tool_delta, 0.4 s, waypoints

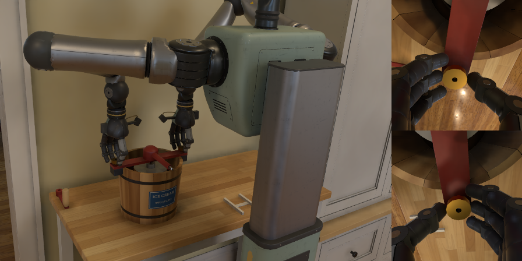R -11 575 1388, 0 100 0, -52 0 86, 26, tips 0 -21 145, 23 19 146, 0 23 147, -23 18 146. L -229 575 1245, -1 100 -1, 64 0 -77, 27, tips 0 21 145, 23 -18 147, 0 -24 147, -23 -19 147. Base. Camera 806, 2 35 94, 100 -6 0

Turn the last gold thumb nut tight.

R502499500499501548482t500515495i500494498m500488497r500492497 L498500500500500548481t500488496i500506498m500511498r500506498 B500500500
